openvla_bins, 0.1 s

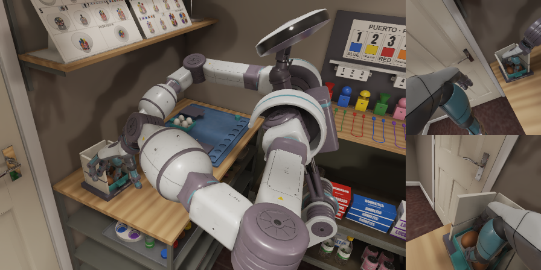R -423 185 1337, -8 95 31, -99 -4 -12, 32, tips 21 22 153, 22 94 155, 9 54 93. L -274 141 966, -6 86 51, 96 20 -22, 119, tips 22 14 152, 30 -130 154, 6 -130 154. Base. Camera 931, 5 -86 -51

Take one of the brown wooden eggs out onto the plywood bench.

128 128 128 128 128 128 53 128 129 128 128 127 128 128 128 128 128 128 128 128 128 128 255 128 128 128 128 128 128 128 128 128 128 128 128
